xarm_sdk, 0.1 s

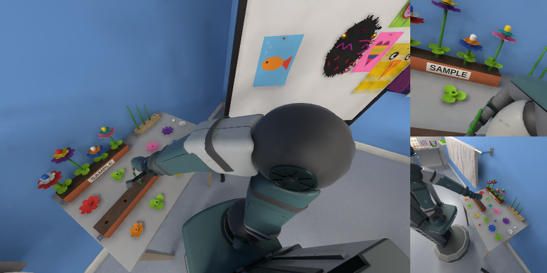R 351 334 95, -8 38 -92, 94 33 6, 0, tips 15 38 124, 16 58 125, 7 44 63. Base. Camera 15 148 637, 64 -21 -74, -32 -95 0
arm.set_servo_cartesian([351.1, 333.8, 94.7, 176.6, -22.4, 110.8])
arm.set_gripper_position(0)
arm.move_thumb(15.5, 37.5, 123.8)
arm.move_index(16.1, 58.1, 125.1)
arm.move_middle(6.5, 44.1, 63.2)
base.move(0.0, 0.0, 0.0)

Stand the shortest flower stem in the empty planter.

arm.set_servo_cartesian([351.3, 333.9, 94.3, 176.6, -22.4, 110.8])
arm.set_gripper_position(64)
arm.move_thumb(15.5, 29.5, 123.8)
arm.move_index(15.1, 65.2, 125.1)
arm.move_middle(6.5, 44.1, 65.2)
